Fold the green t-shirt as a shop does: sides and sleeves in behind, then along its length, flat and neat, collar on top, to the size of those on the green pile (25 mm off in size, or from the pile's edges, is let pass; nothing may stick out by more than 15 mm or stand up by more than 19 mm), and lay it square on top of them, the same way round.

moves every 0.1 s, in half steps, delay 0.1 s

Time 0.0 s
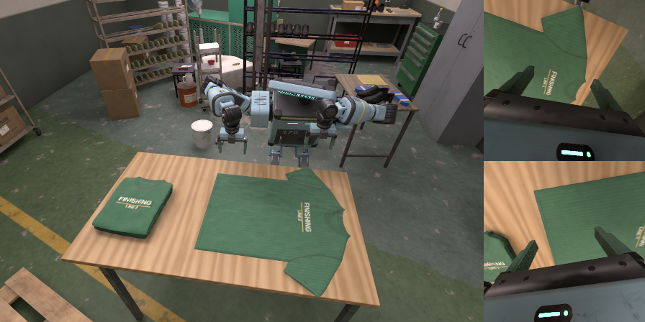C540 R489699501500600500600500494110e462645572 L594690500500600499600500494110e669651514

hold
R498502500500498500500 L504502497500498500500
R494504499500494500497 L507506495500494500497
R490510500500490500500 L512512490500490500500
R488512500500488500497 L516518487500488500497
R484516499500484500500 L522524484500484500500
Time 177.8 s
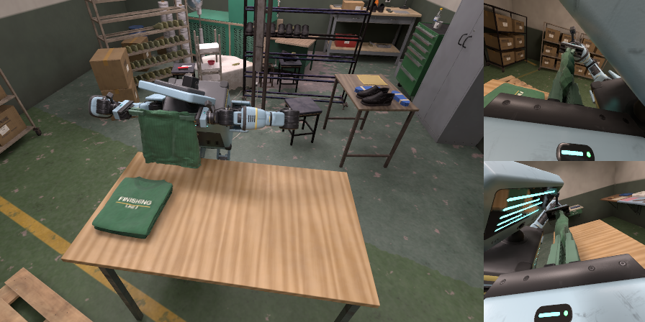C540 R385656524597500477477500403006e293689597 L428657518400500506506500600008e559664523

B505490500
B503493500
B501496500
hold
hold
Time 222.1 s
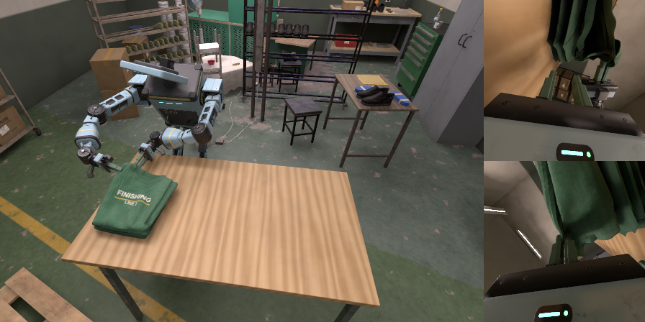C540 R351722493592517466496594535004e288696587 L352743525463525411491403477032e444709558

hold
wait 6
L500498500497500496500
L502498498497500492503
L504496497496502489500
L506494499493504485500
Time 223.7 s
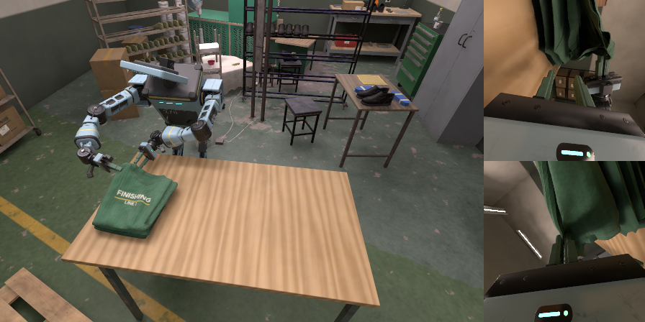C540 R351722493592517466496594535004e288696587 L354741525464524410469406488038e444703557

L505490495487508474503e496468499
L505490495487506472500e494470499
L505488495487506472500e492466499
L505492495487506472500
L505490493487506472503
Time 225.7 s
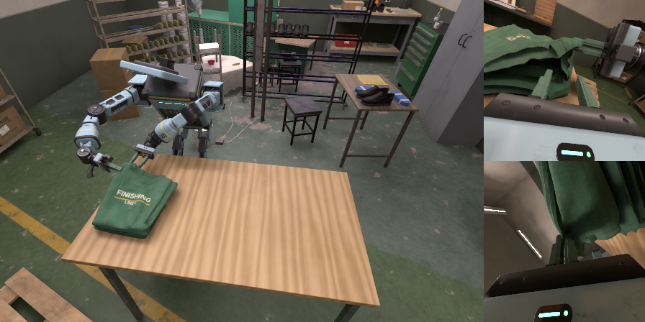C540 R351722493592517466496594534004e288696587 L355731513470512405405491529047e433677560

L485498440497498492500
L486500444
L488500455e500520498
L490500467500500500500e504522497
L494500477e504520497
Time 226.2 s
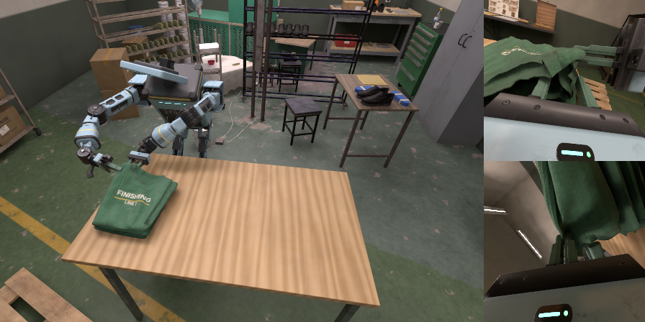C540 R351722493592517466496594535004e288696587 L352731499473510404404500528047e432684559

L496502489e502514498
hold
hold
hold
hold
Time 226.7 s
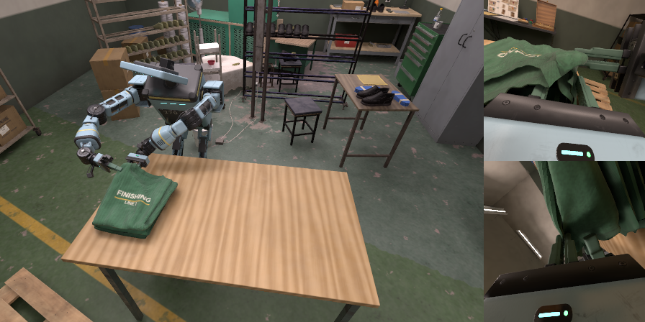C540 R351722493592517466496594535004e288696587 L351731496473510404404500527047e432687559

L500500500
L500500500500500500494
hold
L500500500500500500494
hold
L500500500500500500494
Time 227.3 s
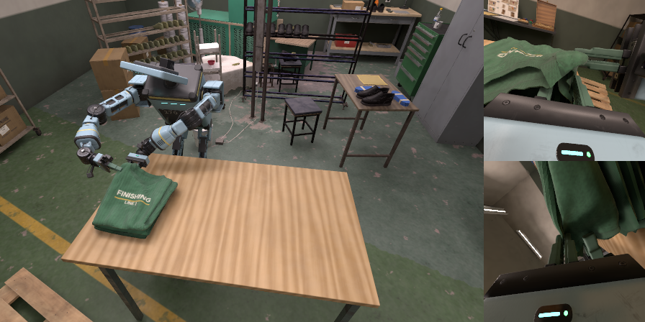C540 R351722493592517466496594535004e288696587 L351731496473510404404500527034e432687559

hold
L500500500500500500494
hold
L500500500500500500494
hold
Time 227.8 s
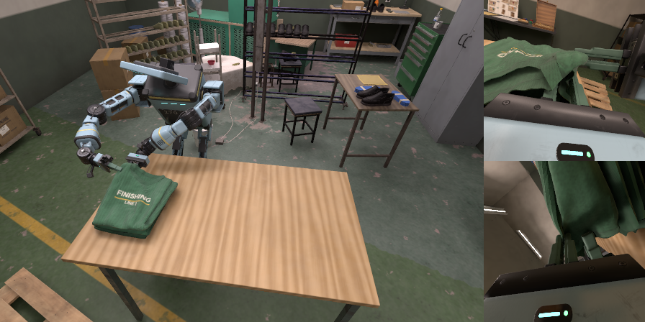C540 R351722493592517466496594535004e288696587 L351731496473510404404500527017e432687559

L500500500500500500494
hold
L500500500500500500497
hold
L500498500500500500497
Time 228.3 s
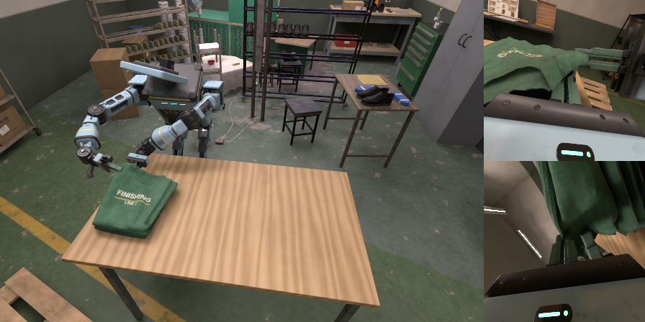C540 R351722493592517466496594535004e288696587 L351731496473510404404500527005e432687559

hold
hold
hold
hold
L500500500500500500504
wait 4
R500500500500500500509
hold
R500500502500500500509
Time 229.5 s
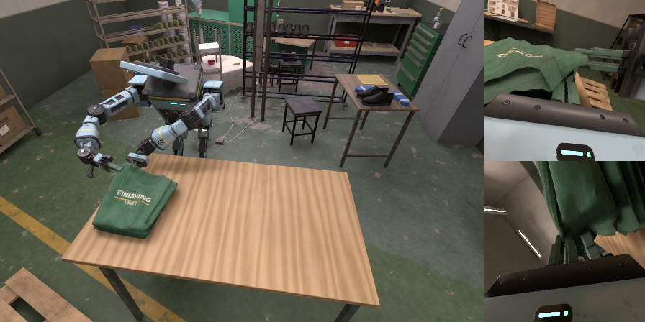C540 R351722493592517466496594535005e288696587 L351730496473510404404500527003e432687559

hold
hold
hold
L502502500501500504500
L502504500501500508500
L502506500504498513500
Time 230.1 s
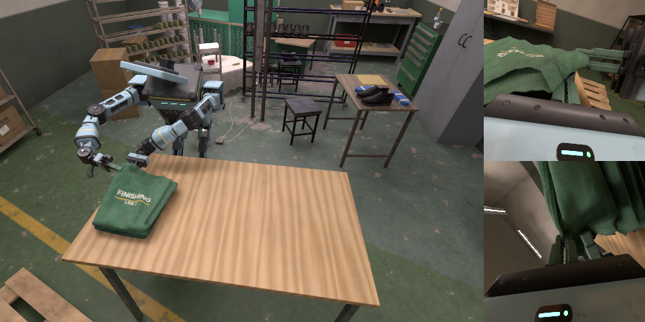C540 R351722494592517466496594535005e288696587 L351731496473510404404498527003e432687559

L504508499507498517500
L506510499507498519500
L506508501505498519500
L504508501505498519500
L504508499507498519500
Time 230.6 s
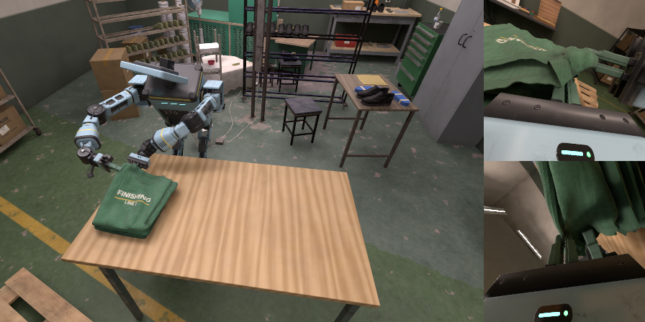C540 R351722494592517466496594535006e288696587 L352733496472511405405480525003e435691558

L504506499507498515500
R500498498 L504506499504500509500
L502504500501500506500
hold
hold
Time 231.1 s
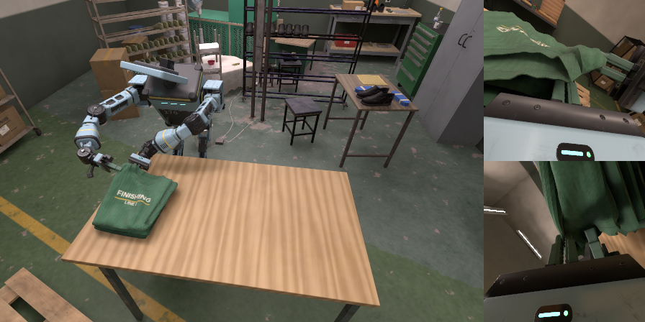C540 R351722493592517466496594535006e288696587 L353734495472512405408470524003e437694557

hold
L500500502503500504500
L502502502504498509500
L504504501505496515500
L504506501508496521500
L506506501509498525500e510510498
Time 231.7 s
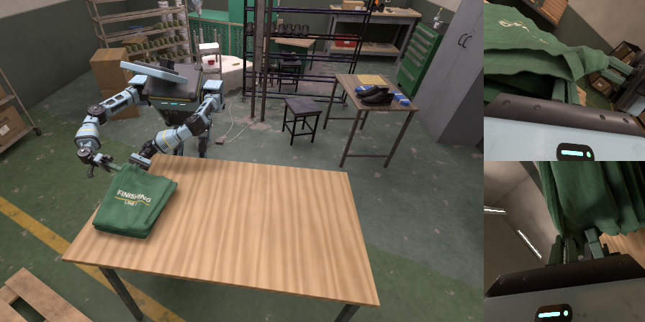C540 R351722493592517466496594535005e288696587 L354735496472512405410461521003e438695557

L506504501509498525500
L504506501509496525500
L504508501509496525500
L506504499509496525500
L506504501508496523500
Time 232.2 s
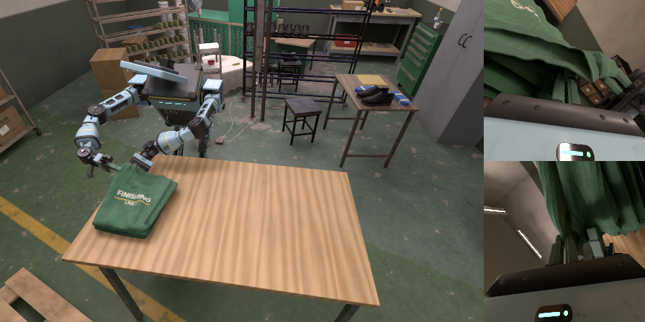C540 R351722493592517466496594535005e288696587 L355736496472514405422439514003e441699557

L504504501505496517500
L502502500502498512500
hold
hold
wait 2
R500494500502500502506 L502500502503498504506
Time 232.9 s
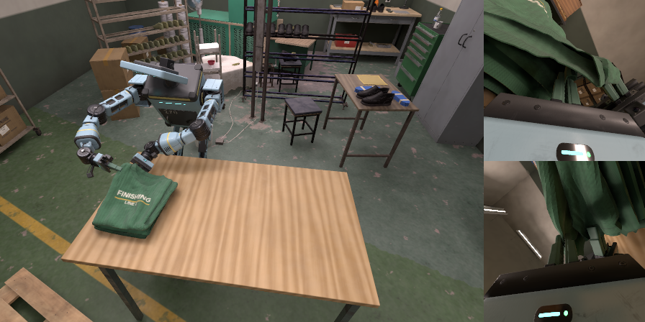C540 R351722493592517466496594535005e288696587 L356737496472514405429430510003e443702557

R499484496506500501500 L502500502504498509500
R499474494508500501506 L504502501505498515500
R501472494511502502500 L504502501505498519500
R499476494509502503500 L507502503506496523500
R499482494506502501500 L507504505507496525500e510512500
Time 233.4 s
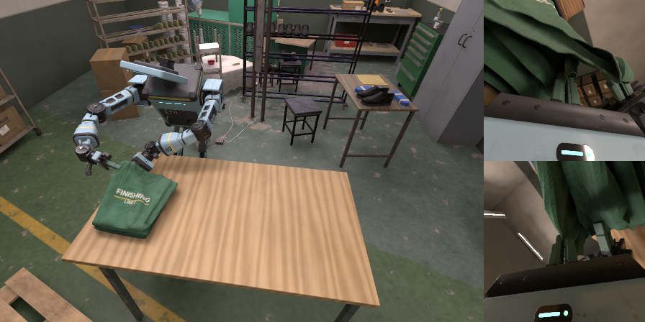C540 R351718492592520466495591540004e289692586 L357737496472514405437422507003e444704557

R499492496 L507502503509496527500
R500494498504500499500 L507502503509496529500
R500496498 L507502503509496529500
R500496498502500502500 L507502503509494527500
R500496498502500502500 L509502503509494527500
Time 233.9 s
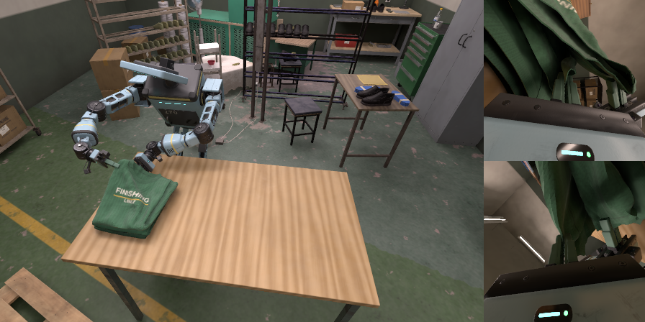C540 R350715491592522467495590544004e290690586 L359738497472515405459409498003e448709557

L506502501509496527500
R500500500502500500500 L506502501509496525500
L504500501506496521500e506508501
L504502501505498515500
L502500502504498509500
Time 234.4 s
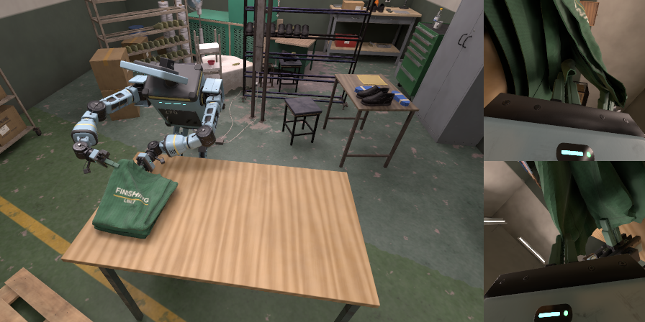C540 R350714491591523467494589545004e291689585 L360738497473516405482402489003e450713558

L502500502501498506500
L500500500500500502500
hold
hold
L496500501
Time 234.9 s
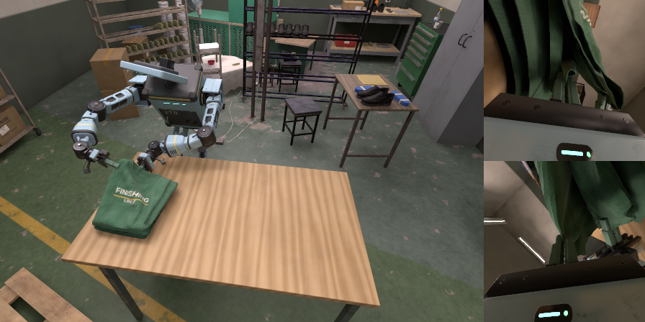C540 R350714491592523467494589545004e291689585 L361738497473516405487402487003e451714558

L492500501500500502500
L488500502501500504500
L486502502
L484502503501498504500
L484500501
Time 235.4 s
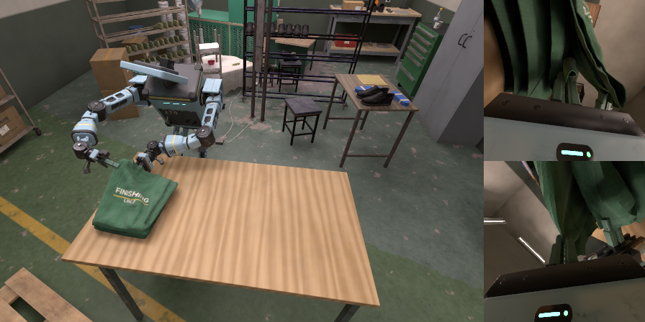C540 R350714491592523467494589545004e291689585 L359739497472516405489402487003e449715558

L484500501501500504500
L484502503
L486502502500500502500
L492500501500500502500
L496500501
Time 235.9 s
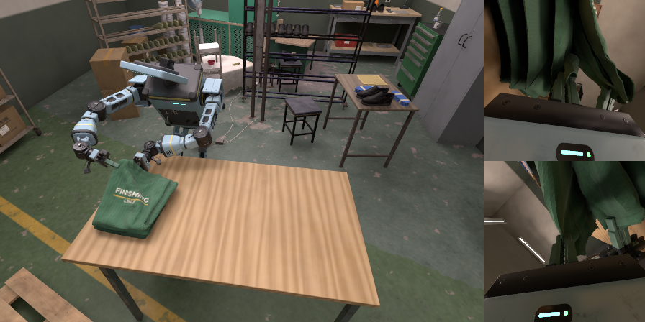C540 R350714491592523467494589545004e291689585 L354739498472516405492401486003e445716559

hold
hold
hold
L500498500500500500515
L502496500
L502494500
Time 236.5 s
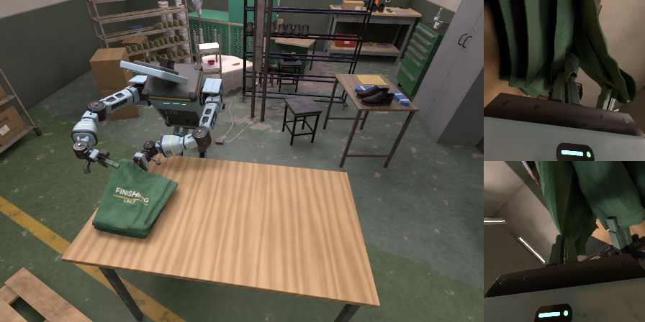C540 R350714491592523467494589545004e291689585 L354739498472516405492401486006e444716559

L500494500
L500494500
hold
L501500504
L502500510
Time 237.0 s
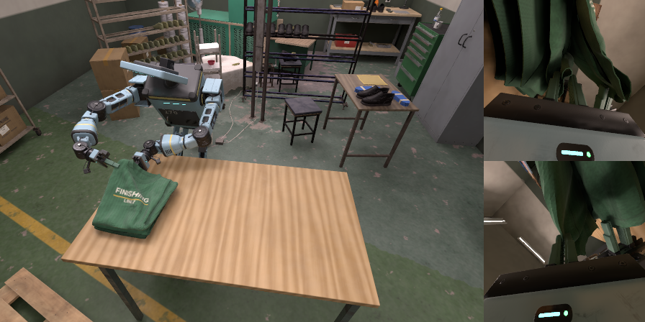C540 R350714491592523467494589545004e291689585 L354737498472516405492401486018e445716559

L505500515
L505500519
L506500521e506496499
L504500522
L506500521
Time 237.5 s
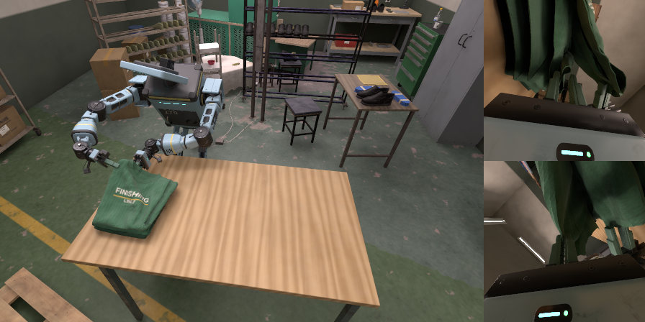C540 R350714491592523467494589545004e291689585 L355737502472516405492401486018e446716559

L507502525500500500504
L506500531502502502500
L503502540504504501503
L504504546504504501500
L502504546504504501504e508502499
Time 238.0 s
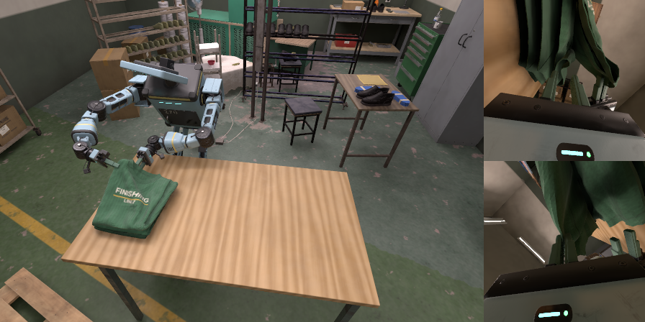C540 R350714491592523467494589545004e291689585 L356738511471517406493401484025e449717559

L503504542504504501500e508500499
L503504538504504501500e508502501
L503504530
L502504520502502500500
L500502510
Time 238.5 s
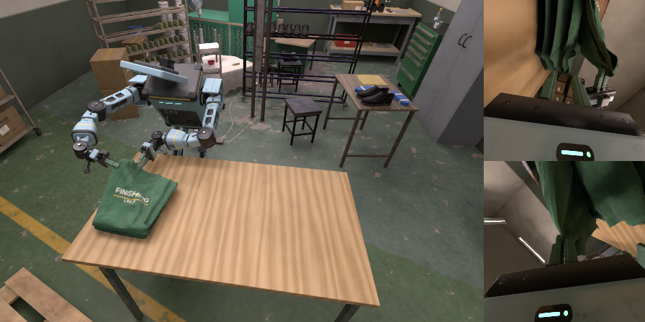C540 R350714491592523467494589545004e291689585 L357739522467520408493402481029e451718559

hold
hold
R498504502498500500500
R494508503496500501500
R491514506494500501500
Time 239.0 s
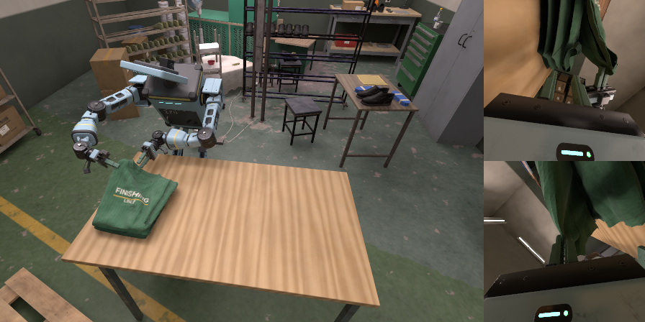C540 R350715491591523467494589545004e291689585 L357739523467521408493402481029e451718559

R489518508492500503500
R489524508491498504500
R489528508487496504500
R489528508487496504500
R490526510487498506500
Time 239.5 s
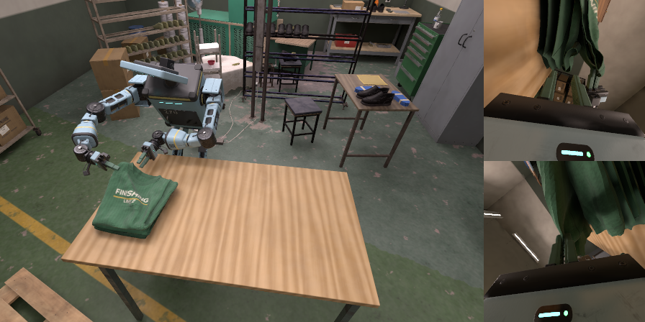C540 R347721493591523466490593536004e288693587 L357739523466521408493402481029e451718559

R490526510487498506500
R492526510489496506500
R495524507489496506500e497504505
R497524507487498506500
R499524506487498508500
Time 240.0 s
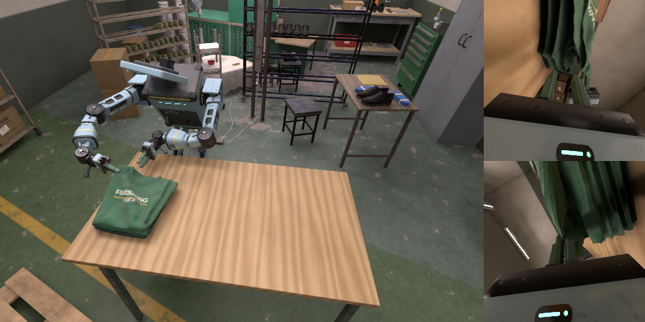C540 R345728496591524466484596524004e285696589 L357739523466521408493402481029e451718559

R499522506487496508500
R499520504489496506500
R499516504492498503500
R500512502494498503500
R500508502494498503500
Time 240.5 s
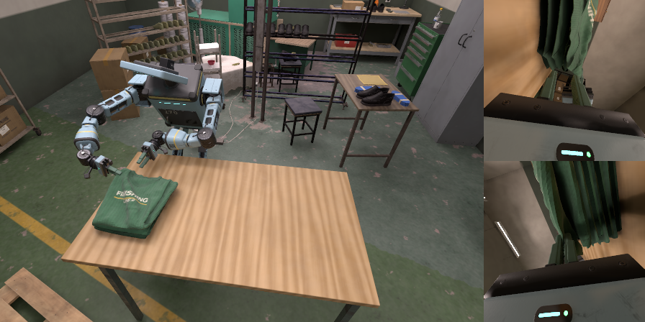C540 R345733497591526466478597514004e284698589 L357739523466520408493402481029e451718559

hold
R500502500
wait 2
R502502500498500500500
R502506500496500501500
R502508502496498503500
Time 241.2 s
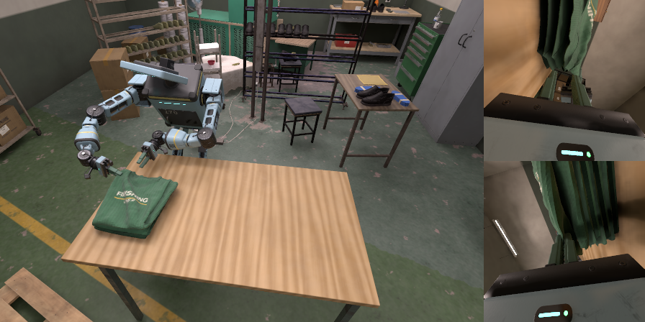C540 R345734497591526466477597512004e285699589 L357739523467520408493402481029e451718559

R502506500496498503518
R502500500
R502494500
R500490500
R502492500
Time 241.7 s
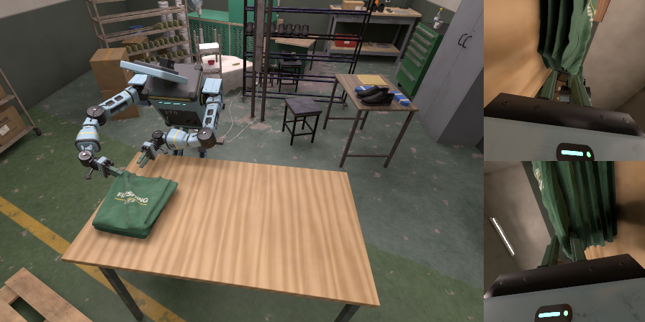C540 R346735497591526467475597509022e285699589 L357739523467520408493402481029e451718559

R502494500
hold
R494498501
R491498504
R485496505
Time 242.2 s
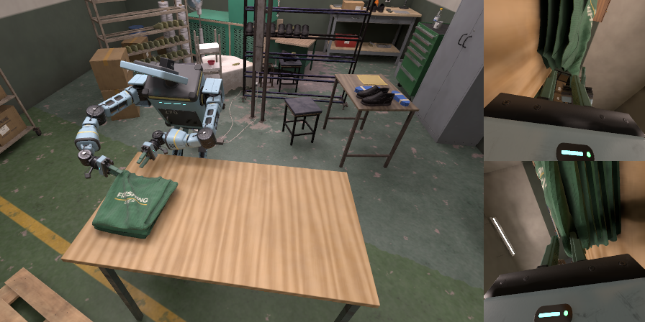C540 R346734497591526467475596509022e285699589 L357739523467520408493402481029e451718559

R483496507
R481496507
R479496508
R477494508
R477494510500500500505
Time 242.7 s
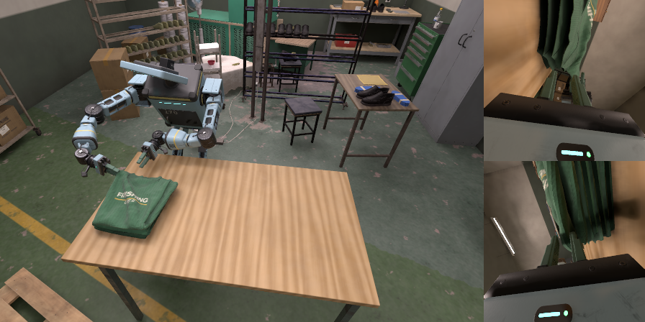C540 R341733499590526466475597509022e282698592 L357739523466520408493402481029e451718559

R468494514500504500500
R458494518500506500506
R453494519500508500500
R453494519500508500505e468486534
R455496518500508500500
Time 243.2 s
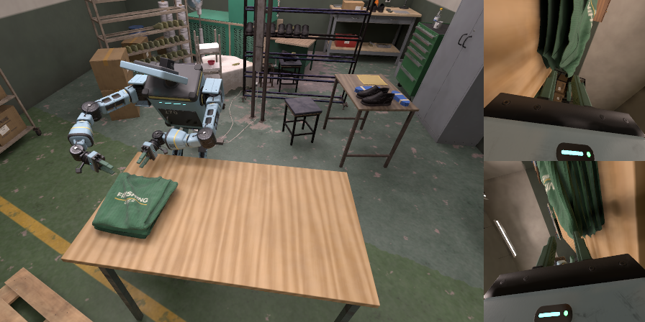C540 R331731503589526463476596510033e274696598 L357739523466520408493402481029e451718559

R460496517500508500500
R470496514 L500500500
R479496510500502500500
R491500504500502500500
R498500500500502500503
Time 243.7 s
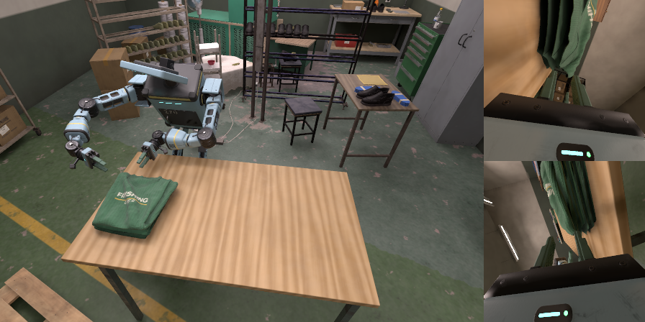C540 R321730507587526458477597512038e268695605 L357739523466521408493402481029e451718559

hold
R500500500
hold
hold
hold
R501502508500504500500 L510500500
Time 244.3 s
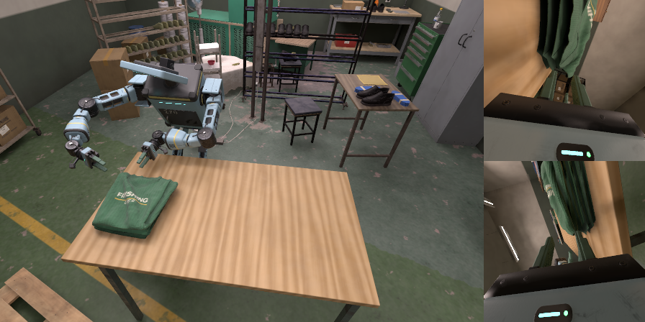C540 R321730507586526457477597512041e268695605 L357739523467520408493402481029e451718559

R503504516500508500500 L522500500
R505504528500514500500 L539500501502502500500
R509506537500520500500 L553500501502504500503
R512510545500526500500 L565500499502508500500e577486498
R515510548500530500500 L575500497502510500500e590482504
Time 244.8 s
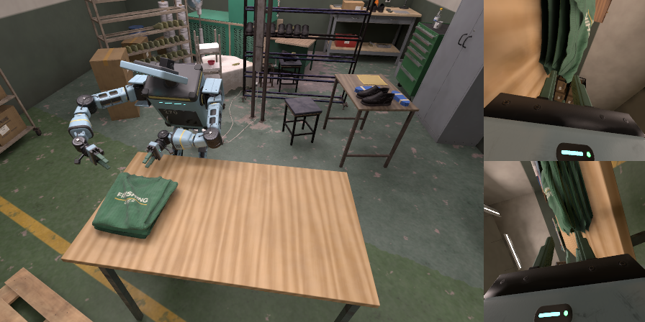C540 R322731514580526446479597514041e262694614 L367739523464522409492402480032e460718559

R516512546502532500500 L580500494502510500500e599480511
R518512542500532500500 L582500491502512500500e603478518
R524514534500530500500 L581500488502514500500e607476528
R534512529500528500500 L581500488502516500500e606474538
R547512522500526500500 L581502486502518500503e608470546
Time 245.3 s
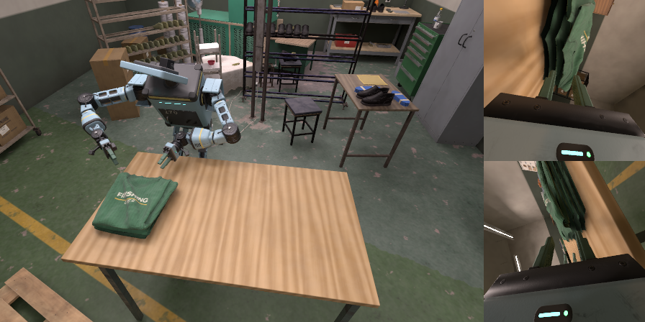C540 R328735525561525425484597520041e255698629 L389739521454523414489403479032e487712563

R556514518500526502500 L578502484502520500500e601472553
R567512512500526500500 L576500484502522500500e594470558
R573508509498526500500 L574500483502524500500e584472562
R578510506498524500500 L568500482502526500500e567478559
R580510502498522500500 L560500483500526500500e554484553
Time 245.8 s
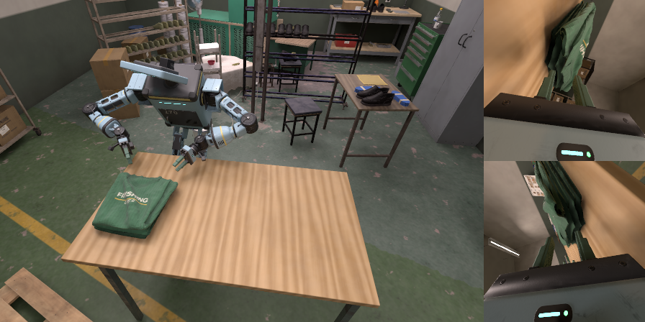C540 R344737529543525413489597523041e259713624 L409739517440525424485403480035e514704578

R579512496500522500500 L550500483500528498500
R577512490500522500500 L542500482502528498500
R579512488500520500500 L535498478502528500500
R579512488500518500500 L529500470502530500500
R581510488500518500500e597534438 L524500463502530498500
